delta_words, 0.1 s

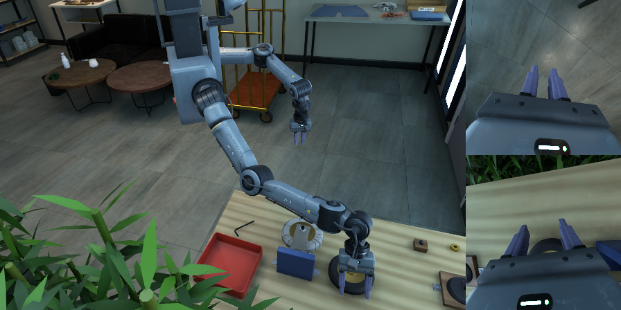R 300 932 529, -4 90 -44, -96 8 25, 60. L 266 945 1328, 0 100 0, -100 0 1, 24. Base. Camera 1014, -4 60 80, 100 7 0

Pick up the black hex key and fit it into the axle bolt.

R left 1 down 23 away 1 tipaway 0 L down 1 B500500500
